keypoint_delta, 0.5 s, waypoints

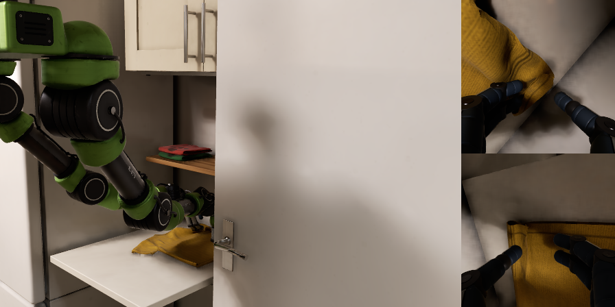R 4 594 1557, 26 93 27, -62 38 -69, 39, tips 0 -29 146, 12 27 147, -12 27 146. L -114 589 1760, 39 81 43, 8 -50 86, 39, tips 0 29 146, 12 -27 147, -12 -28 146. Camera 1492, 0 17 99, 100 -2 0

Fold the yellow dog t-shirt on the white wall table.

R499495498496504496502499504t500504500i500496500m500496500 L496495496500503497500499505t500500500i500499500m500500500
